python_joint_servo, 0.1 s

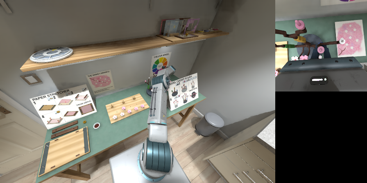R joints 31 71 -36 45 -115 -59 -72, 680 -478 169, 49 2 -87, 5 -100 1, 14. Torso joints 596. Camera -1 116 812, 66 -29 -69, -41 -91 0
arm.servo_j([0.536, 1.233, -0.628, 0.790, -2.014, -1.037, -1.256])
arm.gripper.move(0.014)
torso.move(0.596)

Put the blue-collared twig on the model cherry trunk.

arm.servo_j([0.537, 1.237, -0.626, 0.790, -2.012, -1.033, -1.259])
arm.gripper.move(0.000)
